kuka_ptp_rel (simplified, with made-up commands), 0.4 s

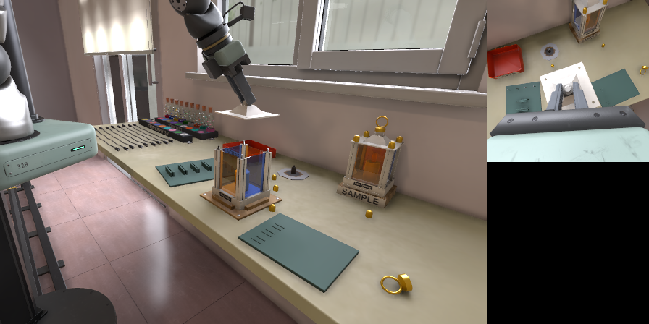R joints 2 19 17 115 34 19 -60, 567 181 994, 42 38 -82, 67 -74 0, 19. Torso joints 497. Base. Camera 715 -400 1052, -23 91 -33, 96 26 5

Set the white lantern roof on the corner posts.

PTP_REL {A1 5.26, A2 5.44, A3 6.75, A4 3.16, A5 4.52, A6 -8.04, A7 -7.61}
GRIP(0.0)
